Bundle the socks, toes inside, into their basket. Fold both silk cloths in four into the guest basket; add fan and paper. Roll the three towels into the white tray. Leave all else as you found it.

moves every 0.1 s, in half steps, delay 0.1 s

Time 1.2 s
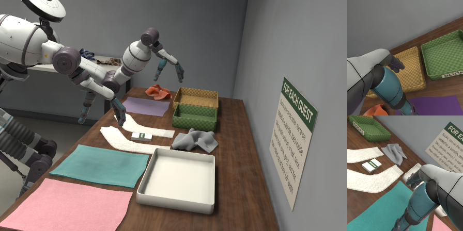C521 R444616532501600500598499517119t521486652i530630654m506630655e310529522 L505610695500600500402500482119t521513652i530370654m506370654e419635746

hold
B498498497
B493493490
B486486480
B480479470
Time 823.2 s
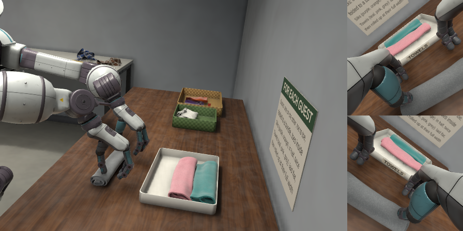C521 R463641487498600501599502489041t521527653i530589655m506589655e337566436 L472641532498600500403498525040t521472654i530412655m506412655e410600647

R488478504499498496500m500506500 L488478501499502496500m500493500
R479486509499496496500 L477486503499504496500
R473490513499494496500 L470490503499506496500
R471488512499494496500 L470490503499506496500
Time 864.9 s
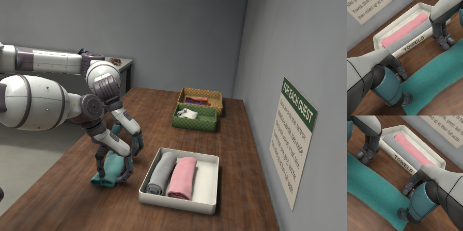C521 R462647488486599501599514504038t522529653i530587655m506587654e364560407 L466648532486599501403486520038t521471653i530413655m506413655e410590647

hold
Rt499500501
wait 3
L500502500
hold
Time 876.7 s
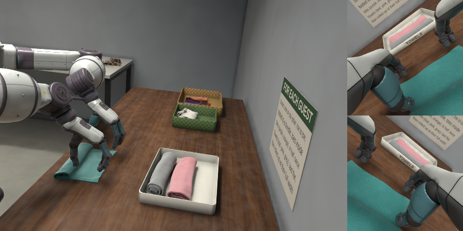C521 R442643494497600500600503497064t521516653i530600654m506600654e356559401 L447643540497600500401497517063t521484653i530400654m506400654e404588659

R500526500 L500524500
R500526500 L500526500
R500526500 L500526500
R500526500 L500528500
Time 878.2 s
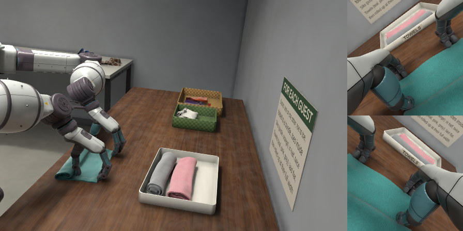C521 R442651494497600500600503497056t521519653i530596654m506596654e357563401 L447651540497600500401497517056t522480653i530404654m506404654e403593659

Rt500504500i500496500 Lt500496500
Rt500499500i500501500m500501500 Lt499500500i500500501m500499500
Rt501511498i500493499m500497499 Lt501488498i500507499m500503499
R500502500t502523496i500486498m500493499 Lt502477495i500514497m500507498
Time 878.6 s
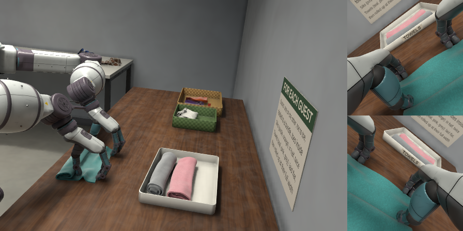C521 R442651494497600500600503497050t521523653i530592654m506593654e357563401 L447651540497600500401497517049t521477653i530408655m506407654e403593659

Rt502529493i500481496m500490497 Lt502473494i500517496m500510498
Rt501520495i500487497m500491498 Lt501484497i500511498m500508499
Rt500506499i500495499m500494499 Lt500498501i500502501
Rt499494503i500502502m500498502 Lt499506503i500498502m500502501
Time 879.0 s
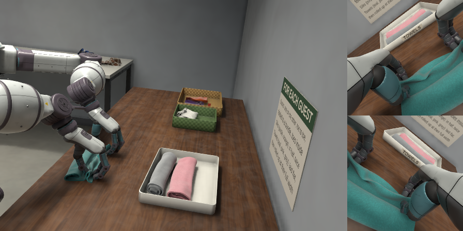C521 R442651494497600500600503497010t523548648i530575651m506582652e357563401 L447651540497600500401497517013t523454649i530424652m506418652e403593659

Rt499491504i500503502 Lt499508503
Rt499492503i500503502m500499501 Li500499501m500502501
Rt499494502 Lt499505502
Rm500499500 Li500499501m500501501
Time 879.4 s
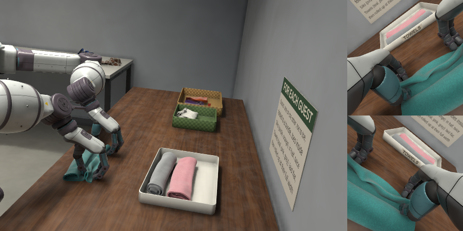C521 R442651494497600500600503497020t522539652i530579653m506580653e357563401 L447651540497600500401497517021t522461652i530421654m506420653e403593659

Rm500499501 Lm500501501
Rt500497501
Ri500501501 Li500501500
Lm500501500
hold
Lt500502500
hold
Rt500495501i500504500m500503500
Rt500486501i500513501m500513501
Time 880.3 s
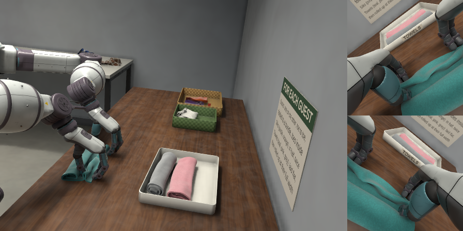C521 R442651494497600500600503497023t521536653i530580654m506580654e357563401 L447651540497600500401497517021t522463652i530421654m506421654e403593659

Rt500480500i500520500m500517500 Lt500501501
Rt500481500i500519500m500517500
Rt500485499i500515499m500511499
Rt500490500i500510500
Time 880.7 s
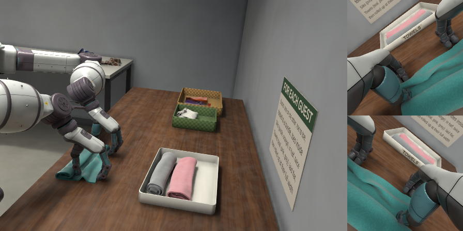C521 R442651494497600500600503497063t521516653i530600654m506599654e357563401 L447651540497600500401497517021t522463653i530421654m506421654e403593659

Ri500507500 Lm500501500
Rt500500501i500504500
Rt500503501i500502500
Rt500504500
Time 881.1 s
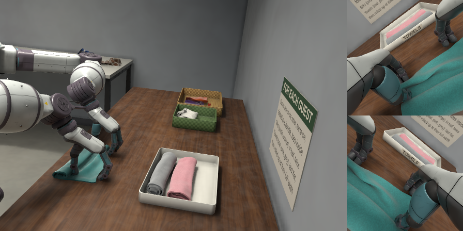C521 R442651494497600500600503497072t521511653i530606654m506601654e357563401 L447651540497600500401497517021t522463653i530421654m506422654e403593659

Rt500504500i500499500
Ri500498500
Ri500497500
Ri500499500
Rt501506499i500495500m500498500
Rt501511499i500492500m500496500
Rt501513499i500491500m500495500
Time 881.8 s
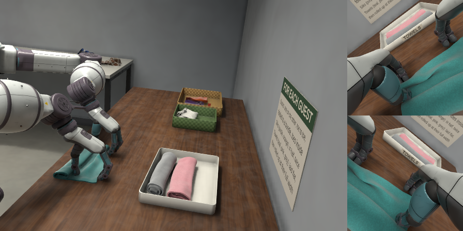C521 R442651494497600500600503497067t521516653i530604654m506601654e357563401 L447651540497600500401497517021t522463653i530421654m506422654e403593659

Rt500508500m500495500
Rt500503500i500496500m500496500
Ri500497500m500496500
Rt500499500
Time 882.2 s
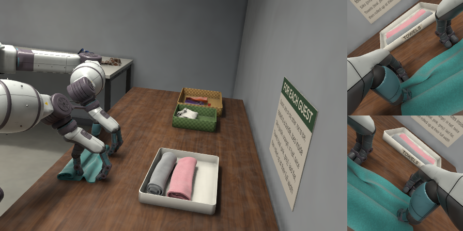C521 R442651494497600500600503497049t522527653i530596654m506595654e357563401 L447651540497600500401497517021t522463653i530421654m506422654e403593659

R500496500
R500484500m500499500
R500476500
Rt499496500m500502500
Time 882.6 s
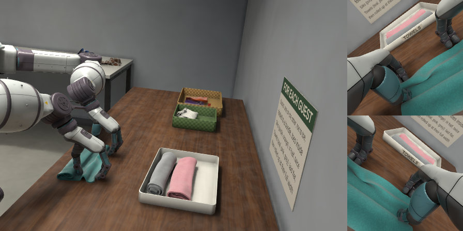C521 R442649494497600500600503497047t522526653i530594654m506592654e357562400 L447651540497600500401497517021t522463653i530421654m506422654e403593659

Rt499492500i500503500m500506500
Rt499490500i500507500m500509500
hold
hold
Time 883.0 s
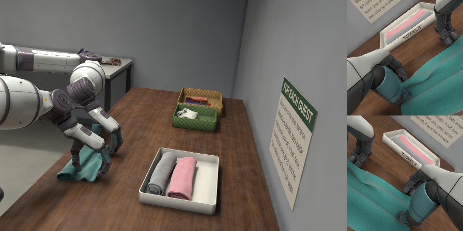C521 R442647494497600500600503497061t521518653i530599654m506599654e357562400 L447651540497600500401497517021t522463653i530421654m506422654e403593659

hold
hold
R503506500i500499500m500499500
R503512500e503502500
R503518500e504502502
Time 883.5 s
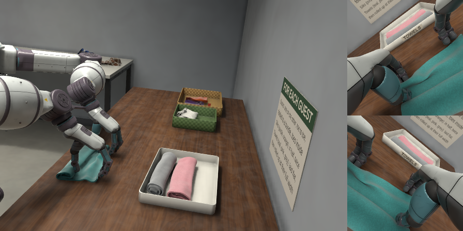C521 R442648494497600500600503497066t521515653i530601654m506601654e357562401 L447651540497600500401497517021t522463653i530421654m506422654e403593659

R503516500e504504502
R500514500e502508499
hold
hold
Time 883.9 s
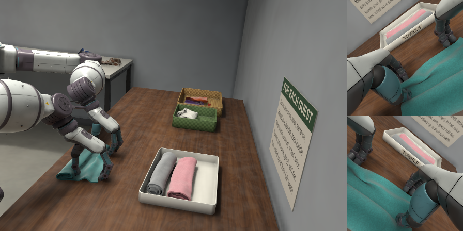C521 R443650494497600500600503497065t521515653i530600654m506601654e358563401 L447651540497600500401497517021t522463653i530421654m506422654e403592659

Rt501501501
Rt501503500i500498500m500499500 Lt500499500i500501500
Rt501505500i500495500m500495500 Lt500495499i500504500m500502500
Lt501491498i500507499m500503499
Rt500504500i500495500m500495500 Lt501488497i500508498m500505499
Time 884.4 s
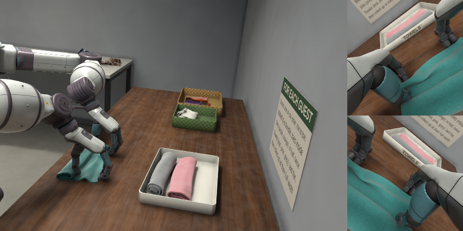C521 R443650494497600500600503497061t521517653i530599654m506599654e358563401 L447651540497600500401497517019t522462653i530422654m506422654e403592659

Rt500504500i500495500m500496500 Lt501490497i500507498
Rm500496500 Lm500503499
Rt500504500i500495500m500496500 Lt500495499m500502499
Ri500496500m500496500 Li500503499
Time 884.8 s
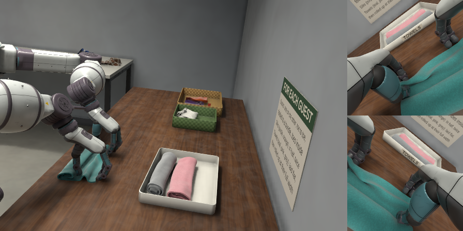C521 R443651494497600500600503497051t522522653i530593654m506593654e358563401 L447651540497600500401497517005t522453651i530429653m506427653e403592659

Rt500504500i500496500m500496500 Li500504499m500502500
Rt500504500i500496500m500496500 Lt500495499
Rt500504500i500496500m500496500 Li500505499m500502500
Rt500504500i500496500m500496500 Lt500494499m500502500
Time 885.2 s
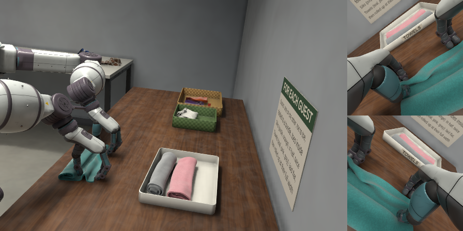C521 R443651494497600500600503497043t522525653i530588654m506588654e358563401 L447651540497600500401497517004t522452651i530429653m506428653e403592659

Rt500504500i500496500m500496500 Lt500494498i500506498m500503499
Rt500504500i500496500m500496500 Lt500493498
Rt500504500i500496500m500496500
Rt500505500i500496500m500496500
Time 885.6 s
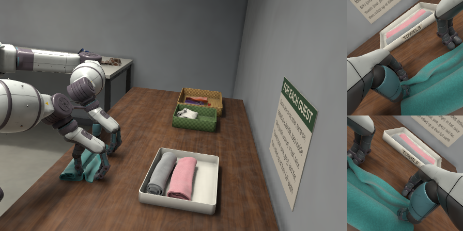C521 R443651494497600500600503497035t522528653i530583654m506583654e358563401 L447651540497600500401497517002t522452651i530429653m506430653e403592659

Rt500505500i500495500m500496500
Rt500505500i500495500m500496500
Rt500505500i500495500m500496500
Rt500505500i500495500m500496500
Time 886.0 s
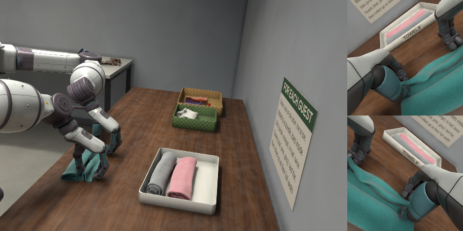C521 R443650494497600500600503497026t522532653i529578655m506579654e358563401 L447651540497600500401497517002t522452651i530429653m506430653e403592659

Rt500506500i500495500m500496500
Rt500506500i500495500m500496500
Rt500506500i500495500m500496500
Rt500506500i500495500m500496500
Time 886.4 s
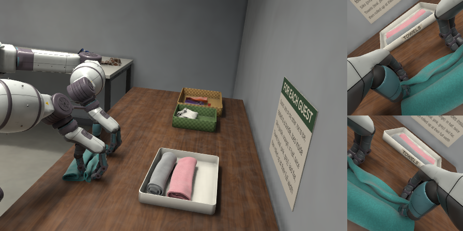C521 R443650494497600500600503497016t522537654i529572655m506574654e358563401 L447651540497600500401497517002t522452651i530429653m506430653e403592659

Rt500506499i500495500m500496500
Rt500507499i500494500m500495500
Rt500507499i500494499m500495500
Ri500493499m500495500
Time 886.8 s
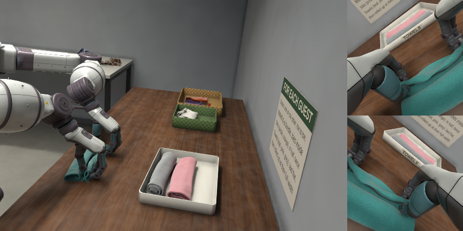C521 R443650494497600500600503497007t522542654i530568655m506569654e358563401 L447651540497600500401497517002t522452651i530429653m506430653e403592659

Rt500501499i500496499m500495500
Ri500497499m500494499
Rt500505499i500494498m500498499
Rt500512498i500494498m500498499
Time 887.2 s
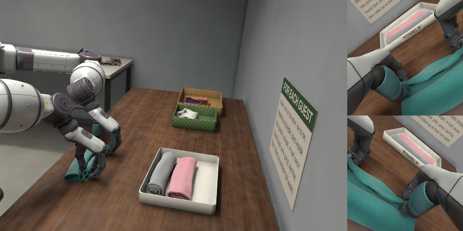C521 R443650494497600500600503497004t522539654i530563655m506564655e358563401 L447651540497600500401497517002t522452651i530429653m506430653e403592659

Rt501517496i500491497m500498498
Rt501520495i499489496m500496498
hold
hold
hold
Rm501496498
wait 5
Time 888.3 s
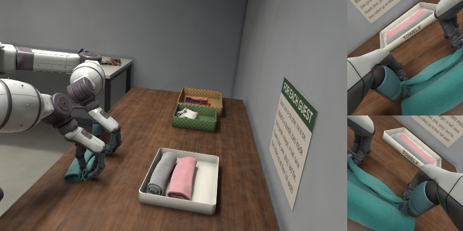C521 R443650494497600500600503497001t522542654i529564655m506563654e358563401 L447651540497600500401497517002t522452651i530429653m506430653e403592659

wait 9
R499480498500500497500 L500478500500500497500
R497458500500500493500e486478495 L500454500500500493500
R497444500500500490500i500487495 L500442497498500491500e501472504
R497448500498502491500 L500448500500502493500
R503446500498502491500 L503446498498502491500
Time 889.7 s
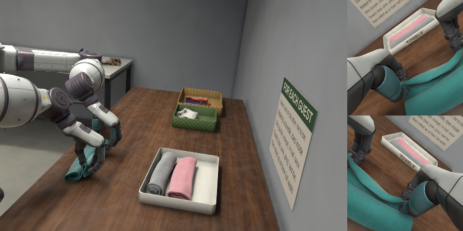C521 R442642494502600500600498497001t522543654i530565656m506563654e355557400 L447643540501600500401501517002t522452651i530429653m506430653e403588659

R500456500500502493500t501517495 L502456499500502493500
R502452499500502493500 L506452498501502492500
R502450499500502493500 L508450497501502492500e502474499
R508444497500502493500 L509446496500502493500e502470499
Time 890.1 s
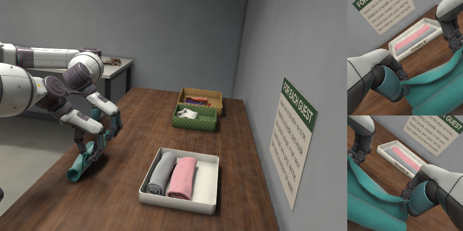C521 R443634494507600500600493496001t522543654i531566656m506563654e353556399 L448634539506600499402506518002t522452651i530429653m506430653e403585660

R515438496500502493500 L516436495500502493500e501468502
R519434495497502492500 L521434494500502493500e504472495
R519432495497502492500 L522432493498502491500e502470496
R518432497500502493500 L521434494500502493500e502472496
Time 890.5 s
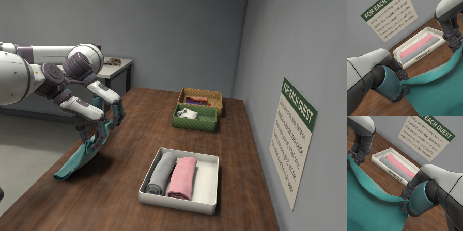C521 R446620493513599498599487494000t522544654i531566656m506563654e350550399 L452620538512599499403512520002t522452651i530429654m506430653e404578659

R516432495500502493500 L521430494500502493500e502472493
R516434495500502493500e498500497 L521434494500502493500e504472495
R519436495500502493500e500510497 L524434495498502491500e499470496
R525442493498504494500 L530440493498502494500e501470494
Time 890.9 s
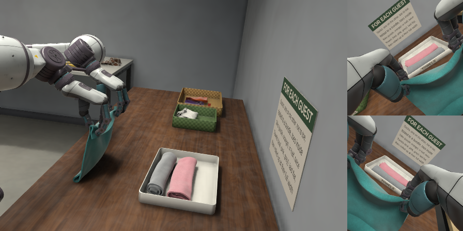C521 R449605492517598498598483493000t522544654i531566656m506563654e349548399 L456606537518598498404518521002t522452651i530429654m506430653e404572658

R532444493498502494500 L536444490499504496500
R537444492499502496500 L538446491499504496500
R538446491499502496500 L540446490499502496500
R537446489499504496500 L541446491499502496500
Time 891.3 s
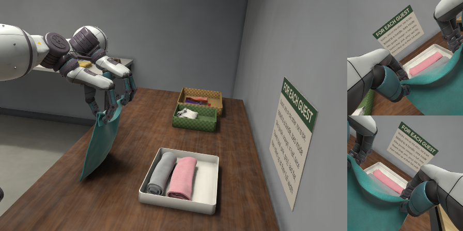C521 R456594491520598497597479491000t522544654i531566656m506563654e351545401 L463595535521598497405521523002t522452651i530429654m506430653e405567654

R536448490499504496500e514504509 L541446491499502496500
R537446492499502496500e516510508 L538446491499502496500
R537450492499502496500e513498510 L540448490499502496500
R546460490499502496500e514490515 L548460491498502494500
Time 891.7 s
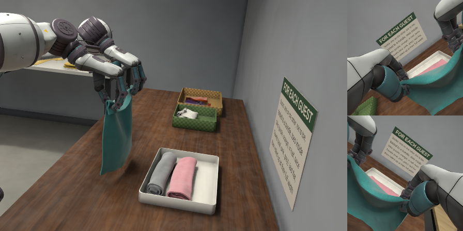C521 R464583489523597496597477490000t522544654i531566656m506563654e354545403 L472583533523597496406523524002t522452651i530429654m506430653e407563650

R553472490500500493500e518494517 L556474490498500494500e507490480
R560482489e521500517 L558482491498500494500e509492478
R557484489498500494500e521500517 L557482489498500494500e509494478
R537490492e514500512 L535490493
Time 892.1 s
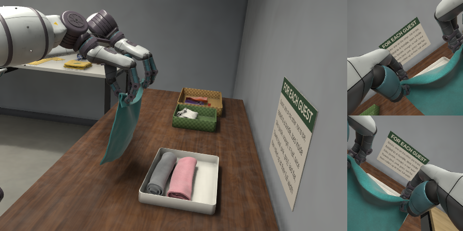C521 R475577487526597495596474489000t522544654i531566656m506563654e358544407 L483578531526597495407526524002t522452651i530429654m506430653e408561646

Re504496505 L513494497
hold
hold
R500498500502500499500
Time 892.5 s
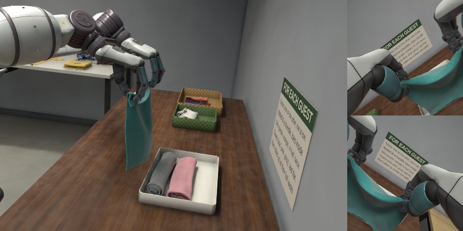C521 R478576486527596494596473489000t522544654i531566656m506563654e358544408 L486577530527596495407527524002t522452651i530429654m506430653e409561645

hold
L503502500
hold
L500500500
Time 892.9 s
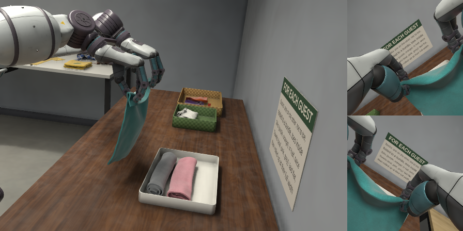C521 R478576486527596495596472489000t522544654i531566656m506563654e358544408 L486577530527596495407528524002t522452651i530429654m506430653e409561645

hold
hold
hold
hold
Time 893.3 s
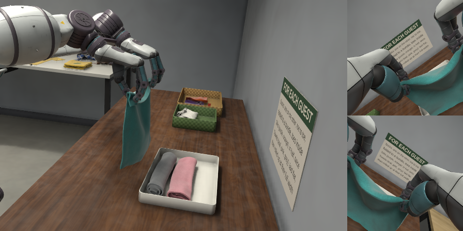C521 R478576486527596495596472489000t522544654i531566656m506563654e358544408 L486577530527596495407528524002t522452651i530429654m506430653e409561645

hold
hold
hold
hold
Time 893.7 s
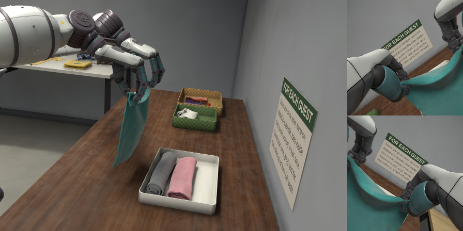C521 R478576486527596495596472489000t522544654i531566656m506563654e358544408 L486577530527596495407528524002t522452651i530429654m506430653e409561645

hold
hold
hold
hold
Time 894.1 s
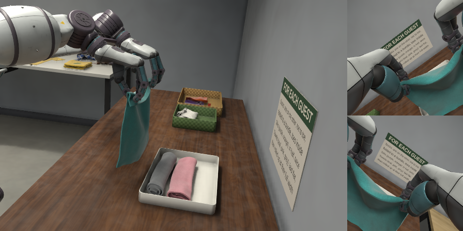C521 R478576486527596495596472489000t522544654i531566656m506563654e358544408 L486577530527596495407528524002t522452651i530429654m506430653e409561645

hold
hold
hold
hold
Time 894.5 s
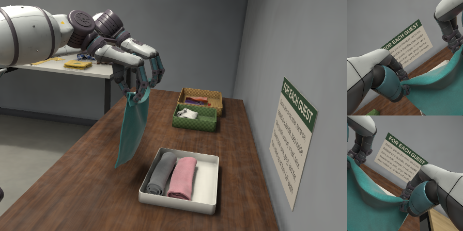C521 R478576486527596495596472489000t522544654i531566656m506563654e358544408 L486577530527596495407528524002t522452651i530429654m506430653e409561645

hold
hold
hold
hold
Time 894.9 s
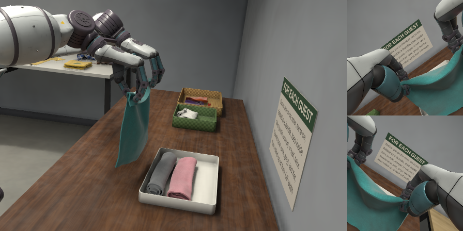C521 R478576486527596495596472489000t522544654i531566656m506563654e358544408 L486577530527596495407528524002t522452651i530429654m506430653e409561645

hold
hold
hold
hold
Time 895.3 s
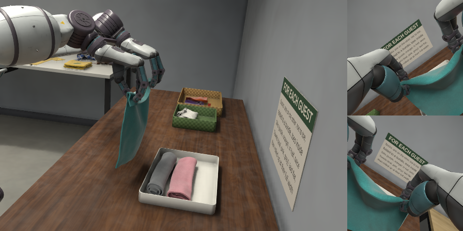C521 R478576486527596495596472489000t522544654i531566656m506563654e358544408 L486577530527596495407528524002t522452651i530429654m506430653e409561645

hold
hold
hold
hold
